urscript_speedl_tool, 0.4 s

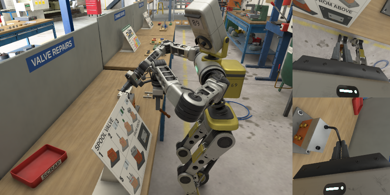R -151 580 1149, -64 56 -52, -39 -82 -41, 4. L 54 525 860, 0 100 0, 10 0 100, 11. Base. Camera 742, 0 48 88, 100 1 0

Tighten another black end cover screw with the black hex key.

speedl(in_tool([0.005, -0.017, -0.029, 0.02, -0.54, 0.37]), a=5) # right
rq_move(255) # right
speedl(in_tool([0.000, 0.000, 0.000, 0.00, 0.00, 0.00]), a=5) # left
rq_move(255) # left
set_base([0.000, 0.000, 0.000])
